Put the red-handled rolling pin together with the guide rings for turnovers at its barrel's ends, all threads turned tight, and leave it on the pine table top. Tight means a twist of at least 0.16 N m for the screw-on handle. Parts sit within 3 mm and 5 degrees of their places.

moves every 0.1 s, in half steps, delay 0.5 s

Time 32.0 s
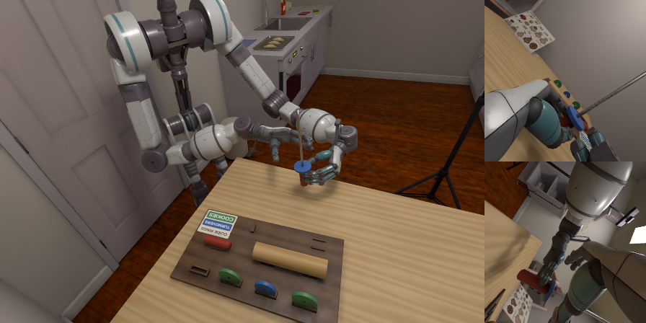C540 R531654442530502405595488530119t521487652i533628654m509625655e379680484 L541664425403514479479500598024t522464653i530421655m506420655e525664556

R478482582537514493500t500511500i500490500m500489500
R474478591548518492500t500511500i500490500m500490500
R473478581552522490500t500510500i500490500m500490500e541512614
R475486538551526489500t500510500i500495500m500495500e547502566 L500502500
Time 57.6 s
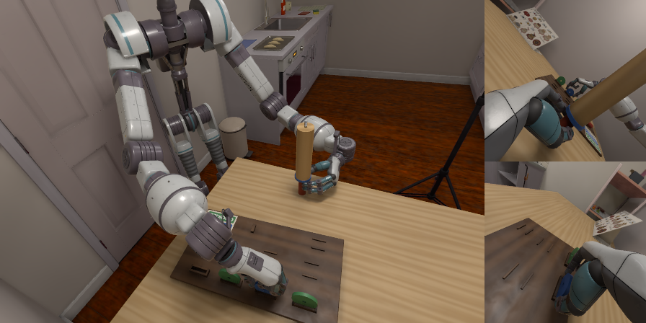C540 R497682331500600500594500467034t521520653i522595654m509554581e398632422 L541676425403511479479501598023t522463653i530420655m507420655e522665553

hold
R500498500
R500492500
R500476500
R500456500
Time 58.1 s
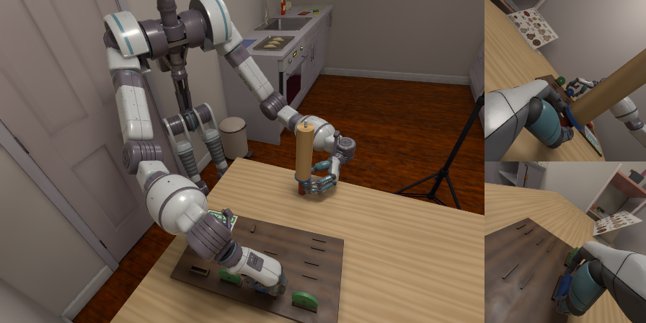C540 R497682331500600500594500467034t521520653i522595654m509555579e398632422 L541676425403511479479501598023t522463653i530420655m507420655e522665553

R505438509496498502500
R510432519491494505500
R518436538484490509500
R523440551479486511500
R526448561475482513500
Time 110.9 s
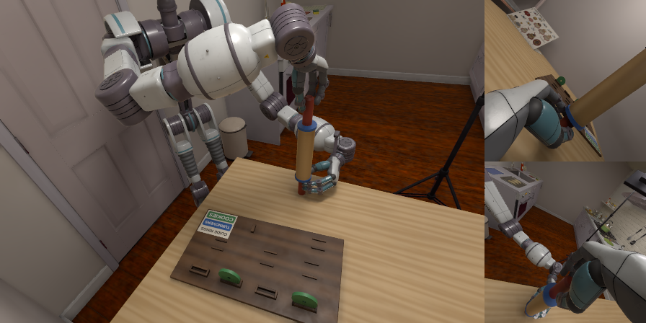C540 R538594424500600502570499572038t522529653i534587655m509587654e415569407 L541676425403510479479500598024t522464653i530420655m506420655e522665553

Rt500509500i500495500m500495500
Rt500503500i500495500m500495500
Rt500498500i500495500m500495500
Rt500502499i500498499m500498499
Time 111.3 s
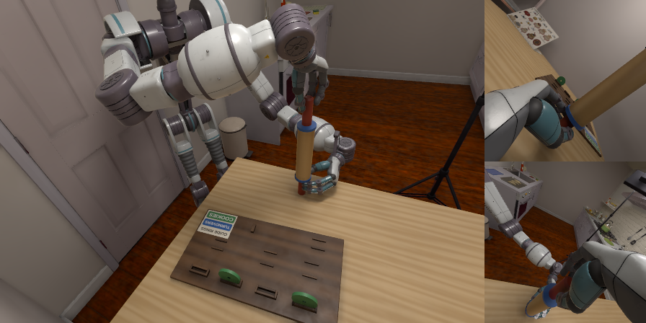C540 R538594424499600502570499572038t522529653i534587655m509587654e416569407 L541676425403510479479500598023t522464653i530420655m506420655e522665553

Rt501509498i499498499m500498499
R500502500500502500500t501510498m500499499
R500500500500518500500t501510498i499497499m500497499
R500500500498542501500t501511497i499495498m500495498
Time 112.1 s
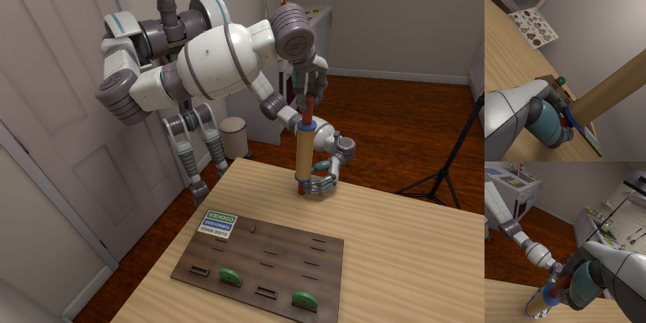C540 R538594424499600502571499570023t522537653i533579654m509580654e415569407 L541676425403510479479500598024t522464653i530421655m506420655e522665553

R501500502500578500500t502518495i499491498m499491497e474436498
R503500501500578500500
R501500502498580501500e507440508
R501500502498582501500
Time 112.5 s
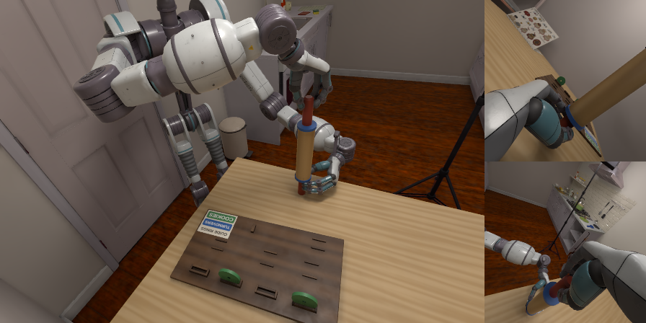C540 R538595423499600502595501531021t522537652i533579654m509580654e406564404 L541676425403510479479500598023t522464653i530420655m506420655e522665553

R501500502498586501500e542452518
R503500501498594501500
R503500501497600504500e581458536
R503502501497608504500
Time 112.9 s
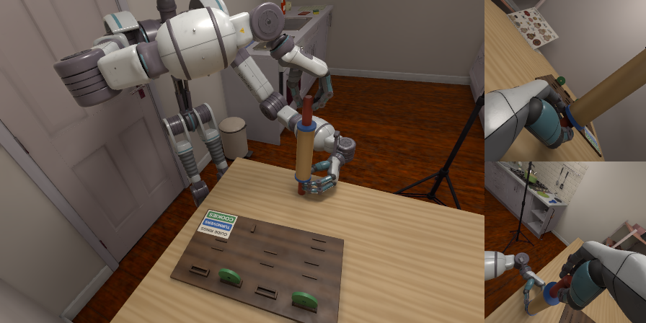C540 R538594424499600503597502475021t521538652i533578654m508580654e401552403 L540676425403510479479500598023t522464653i530420655m506420655e522665553

R504502503497612504500e606472554 Lt502464486m500513494
R504502503498612505500e609444571
R504502503499612507500e608408590
R503502501498614505500e606402604
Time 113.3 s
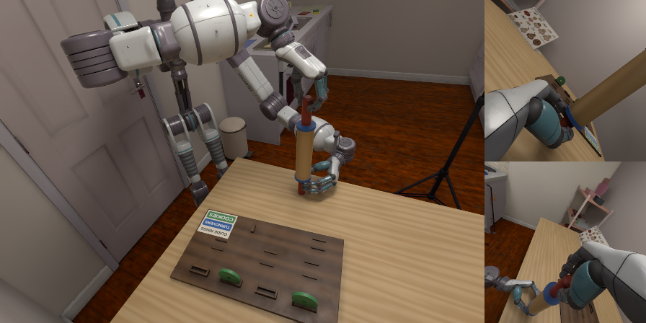C540 R538594424501600503562502421021t522538652i533578654m508579654e408543406 L540676425403510479479500598023t522464653i530420655m506420655e522665553

R503500501498610505500
R504500498498592505500
R502502495500566504500t501512497i499494498m500494498e551526531
R500500496499536503500t500504499i500498499m500498499
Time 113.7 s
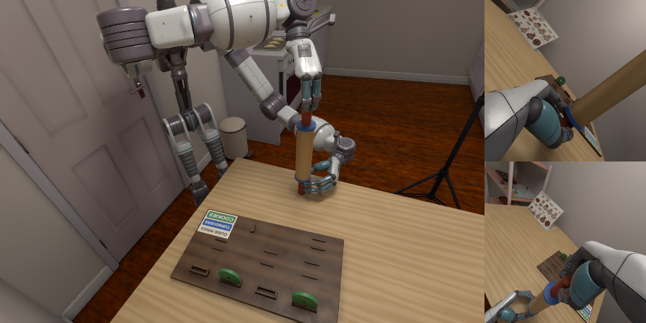C540 R538594424501600503487503401021t522538652i533578654m508579654e428535417 L540676425403510479479500598023t521464653i529421655m506420654e522665553

Rt500499500i500501500m500501500
hold
Rt500499500i500501500m500501500
Rt500499500i500501500
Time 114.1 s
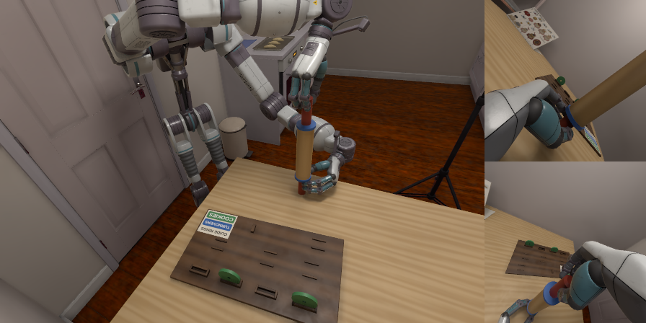C540 R539595424500600501425501434021t522538652i533578654m508579654e445526432 L541676425403510479479500598024t521464653i530421655m505420654e522665553

Rt500497500i500503500m500503500
Rt500496500i500504500m500504500
Rt500497500m500503500
Rm500501500
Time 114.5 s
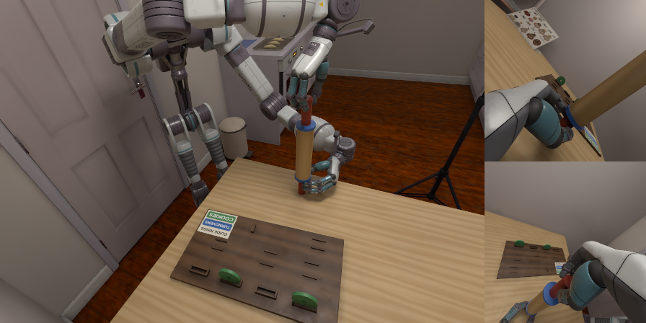C540 R538594424500600501419500442024t521536653i534580654m508581654e449528435 L540676425403510479479500598023t521464653i529421655m505420654e522665553

R500502500500494500500t500498500i500502500m500501500
R500502500502474499500t500494500i500506500m501505500e482506480
R500500500502446499500t500493500i500506500m501506500
R499502498501418497500
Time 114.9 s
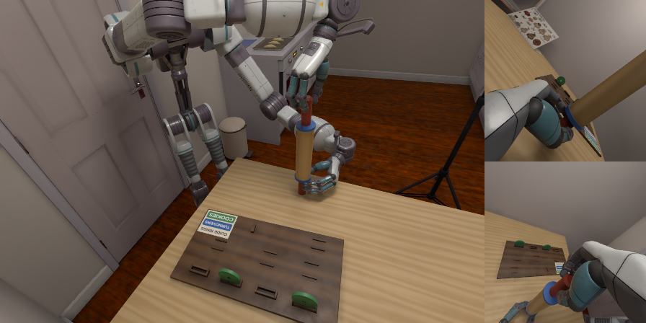C540 R538594424499600501419500442031t521533653i534584654m508585654e449528435 L540676425403510479479500598023t521464653i529420655m505420654e522665553

R497498499499398498500
R497500499501390497500e405474447
R497500499501388497500
R499498498503386496500e391500441
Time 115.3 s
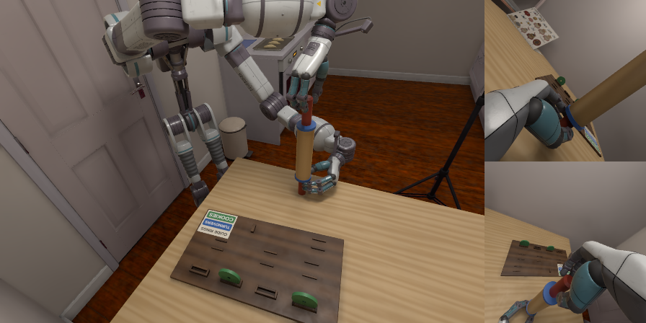C540 R539595424500600501427501432039t521529653i534588654m509588654e447528433 L541676425403510479479500598023t521464653i530421655m505420654e522665553

R499500498503388496500
R498500496502392495500e395530445
R498502496503396496500
R499500498503404496500e425548459
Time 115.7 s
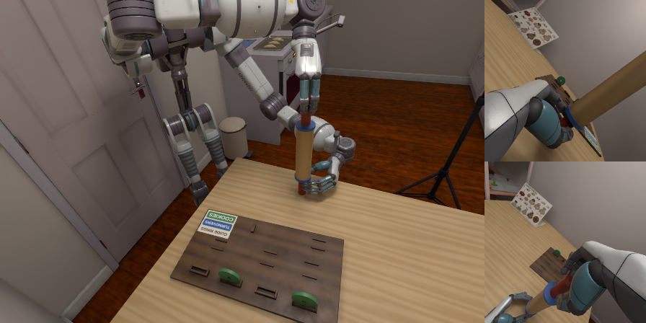C540 R538595424499600501491501400045t521525653i534591654m509591654e433524424 L540676425403510479479500598023t521464653i529421655m505420654e522665553

R501502497503414496500
R501502497504420495500
R503500496505422497500e473556480
R503502496504424498500
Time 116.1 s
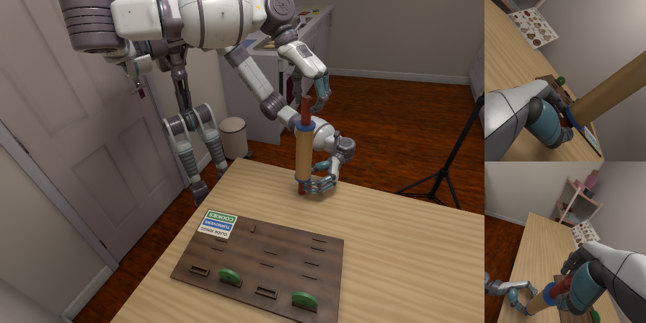C540 R538595424498600501565501424045t521525653i534591654m509591654e412526413 L540676425403510479479500598023t521464653i529421655m505420654e522665553

R504500498504424498500e509584488
R502504499504424498500e529620491
R503504496502422499500e551634502
R503504496502422499500t500502500i500498500m500498500e567614514
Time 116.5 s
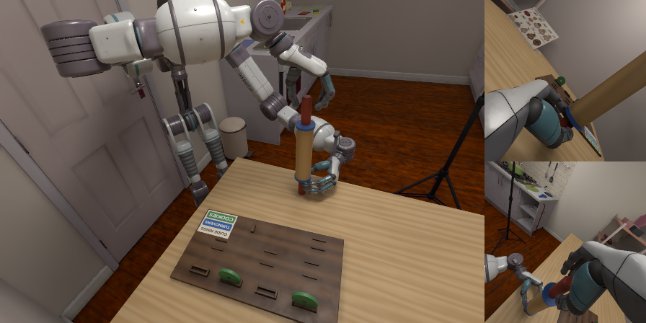C540 R538594424499600501597501477045t521525653i534591654m509591654e400537405 L541676425403510479479500598023t521464653i530421655m505420654e522665553

R502504499503428501500t501501500i499500500m500499500
R503502501503444501500t501507500i499497500m500497500
R501500502501470502500t500501500i500499500m500498500
R500502500t500502500
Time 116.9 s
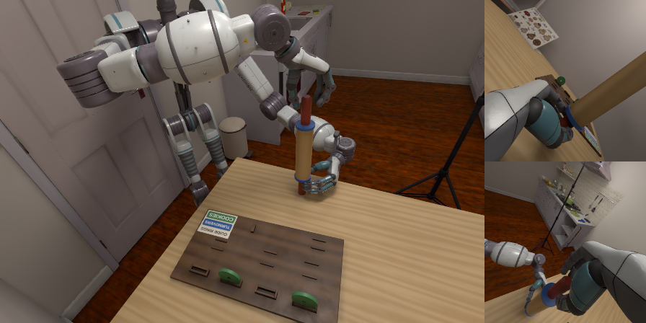C540 R538594424500600501595500532046t521525653i534591654m509591654e402553403 L540676425403510479479500598024t521464653i529421655m505420654e522665553

Rt500509499i500495500m500495499
Rt500500501i500499500m500499500
Rt500497501m500501501
Rt500497501i501500500m500500501
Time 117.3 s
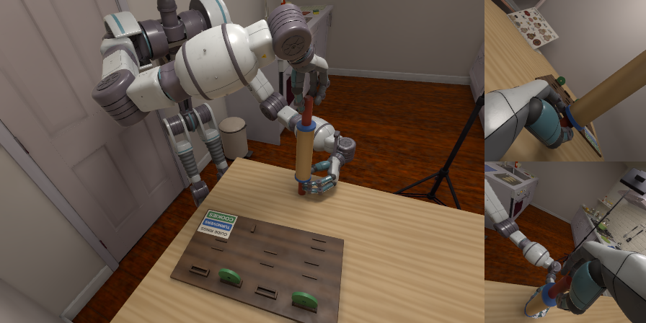C540 R538594424500600502571499571039t522529653i533589654m509589654e414569406 L541676425403510479479500598023t521464653i529420655m505420654e522665553

Rt500504500i500495500m500496500
Ri500492500m500494500
Rt500505500i500496500m500495500
Rt500504500i500496500m500495500
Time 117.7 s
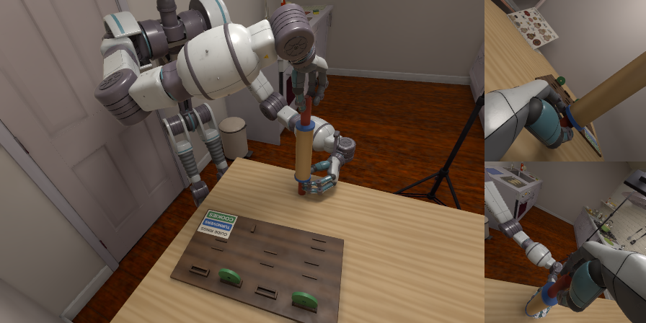C540 R538594423499600502570499571034t522532653i533586654m509586654e415569407 L540676425403510479479500598023t521464653i529420655m505420654e522665553

Rt500501500i500499500m500499500
Rt500508498i499495499m500497499
Rt501516495i499492498m499494497
R500502500500502500500t502519494i498490497m499492496
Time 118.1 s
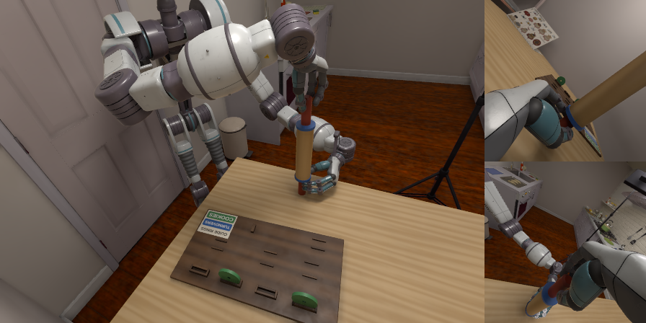C540 R538594424499600502570499571028t522534653i534581654m509582655e415569407 L540676425403510479479500598023t521464653i529420655m505420654e522665553

R500500500500520500500
R500500500500544500500i498488496m500494498
R499500498500564500500t502512497i499489497m500496499e442466481
R498500501500574500500t502515496m500495499
R498500501498580501500t502517495i499488497m500495498
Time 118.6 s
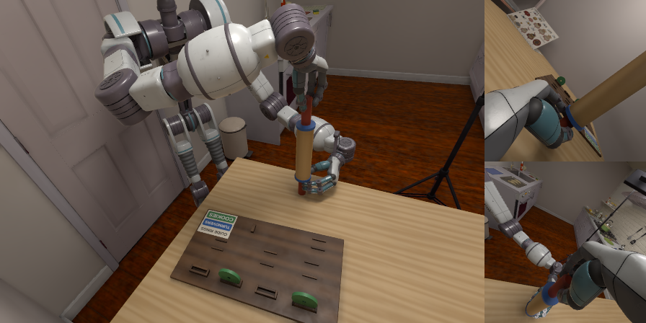C540 R538594424499600502570499571022t521537653i534581655m509578654e415569407 L541676425403510479479500598024t521464653i529421655m505420654e522665553

R501500502500580500500t503519495i498488497m500494498e463452490
R501500502500578500500e476434497
R501500502500578500500
R500500500498580501500e509442509
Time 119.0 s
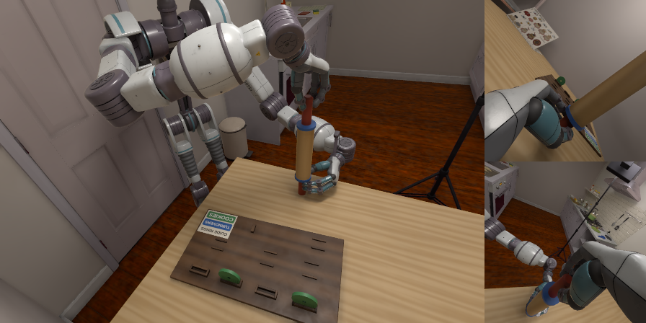C540 R538595424499600502587500549020t521538652i534580654m509576653e409567404 L541676425403510479479500598023t521464653i530421655m505420654e522665553

R500502500498582501500
R503502501498588501500
R504502503499596503500e565454528
R503502501497602504500 Lm501513496
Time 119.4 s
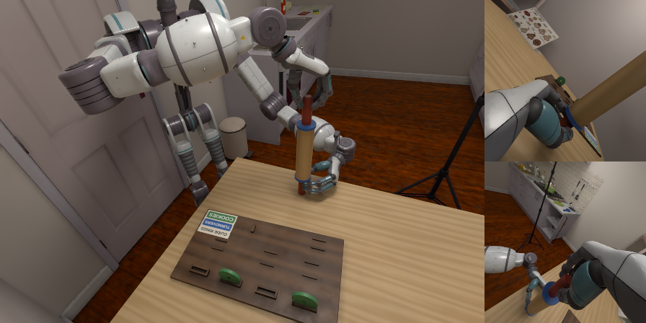C540 R538595424499600502600501495020t521538653i534580655m509576653e401555403 L541676425403510479479500598023t521464653i530421655m505420654e522665553

R504502500496608505500e598464547
R504502503498610505500e607472556
R504502503498612505500e609442571
R503504501498614505500e605410589
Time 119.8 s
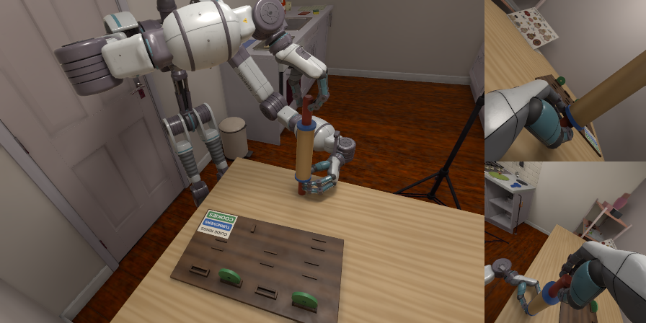C540 R538595424500600503579502439020t521538653i534580655m509576653e405546405 L541676425403510479479500598023t521464653i529420655m505420654e522665553

R503504501498614505500e604406603
R503500501498608505500
R504502498498590505500
R500502496500564504500t503512497i499492498m500497499
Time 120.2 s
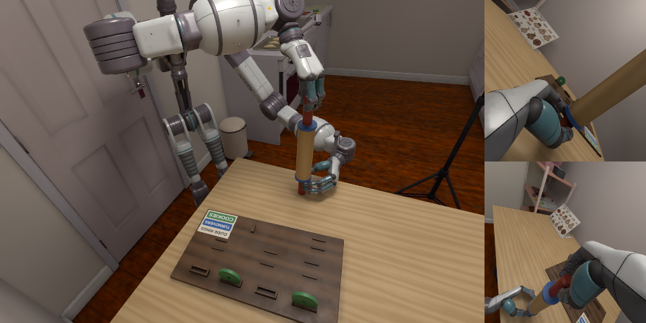C540 R538595424501600503515502401020t521538653i534580655m509576653e423538413 L541676425403510479479500598024t521464653i530420655m506420655e522665553

R498502496501534502500t501503500i500498500m500499500e527510517
Rt500499500i500501500m500501500
hold
R503502501t500500499i500501500m500501500
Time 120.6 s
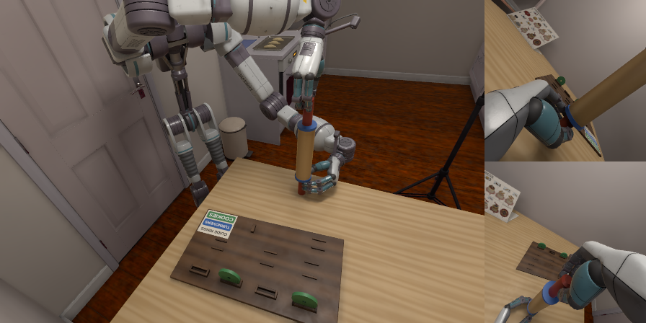C540 R538594425501600501439502421020t521538653i534580655m509576653e442524431 L540676425403510479479500598024t521464653i530420655m506420655e522665553

Rt500499500i500501500m500501500
Rt500497500i500504500m500504500
Rt500494500i499506499m500508500
Rt501496500i499504500m500507501
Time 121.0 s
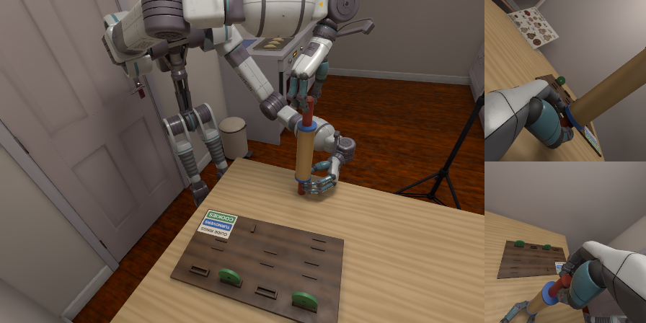C540 R538594424500600501418501442022t521536653i534581655m509577654e449527434 L540676425403510479479500598023t522464653i530420655m506420655e522665553

Ri500501500
R500502500500492500500t501498500i500501500m500503501
R500502500500470500500t500495500i500504500m500505500e481508478
R500500500500444500500t500495500m500505500
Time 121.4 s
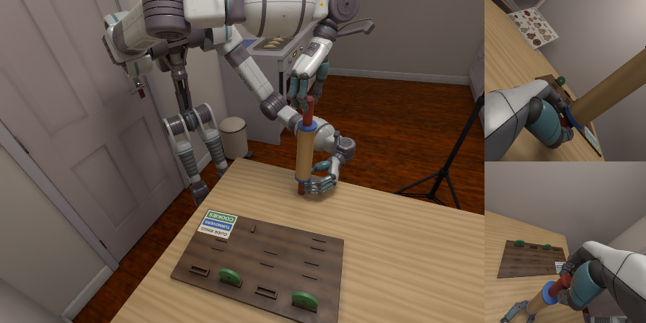C540 R538595424500600501419501442026t521534653i534583655m509579653e449528435 L540676425403510479479500598024t522464653i530420655m506420655e522665553

R499502498500416500500t500496500
R499496498501396497500e418468453
R497500499501388497500m500501500
R496500500501388497500e393488442
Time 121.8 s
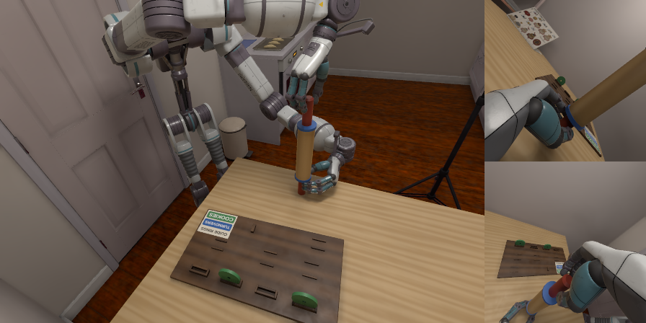C540 R538595424500600501420501440036t521530653i534587655m509586654e448527434 L540676425403510479479500598024t522464653i530420655m506420655e522665553

R497502499503388496500e390502439
R499500498503388496500
R498502496503392496500e397536444
R500500496504398495500
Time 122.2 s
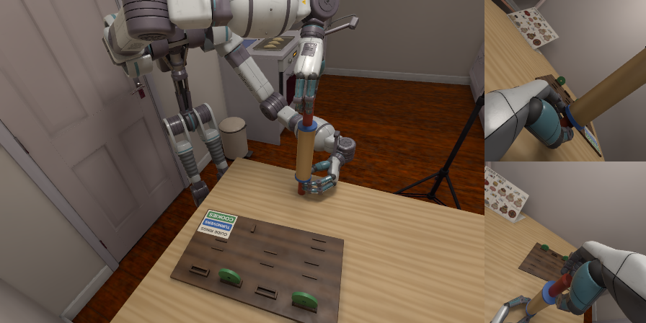C540 R539595424499600501464501407045t521525653i534591655m509591654e437525426 L541676425403510479479500598024t522464653i530420655m506420655e522665553

R501498497504406495500e424546461
R501504497503414496500
R501502497503420496500
R503502496503424496500e475558479
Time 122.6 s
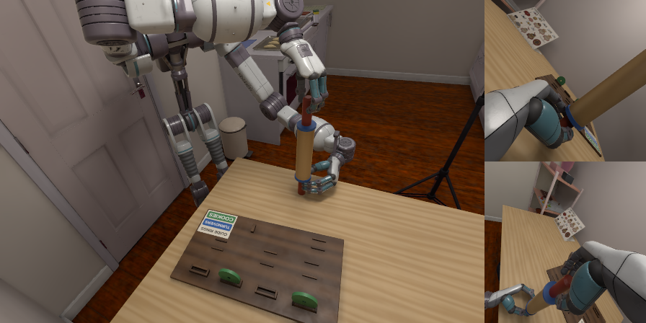C540 R538595424498600501543501410046t521525653i534591655m509591654e417525415 L540676425403510479479500598024t522464653i530420655m506420655e522665553

R502502495504424498500
R503500496504424498500e511588487
R503502496504424500500e532620492
R503504496504422500500e555634504
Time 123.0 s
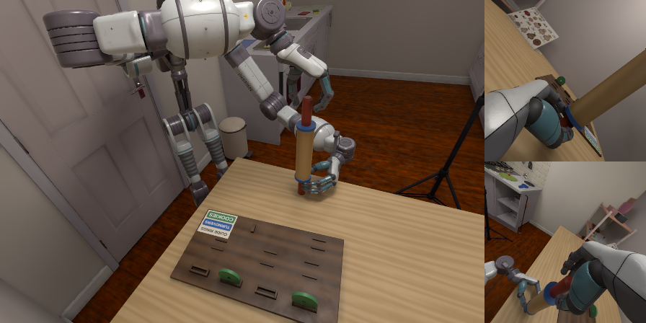C540 R538595424498600500591502458046t521525653i534591655m509591654e402534407 L540676425403510479479500598024t522464653i530420655m506420655e522665553

R504506498503422501500t500503500i500497500m500497500e568610516
R502504499503430501500i500498500m500499500
R503504501503446501500t501509499i500495499m500496499
Rt500501500i500499500m500498500
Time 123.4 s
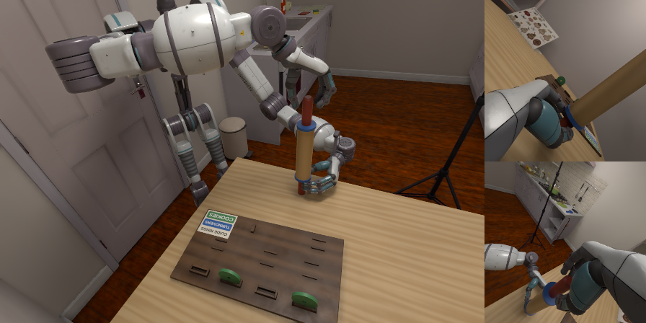C540 R538594424499600500599501513046t521525653i534591655m509591654e400547403 L540676425403511479479500598024t521464653i530420655m506420655e522665553

R501502502501492502500t500504500i500497500m500497500
Rt499497501i500501501m500500501
Ri500501500
Rt500501500i500497500m500498500
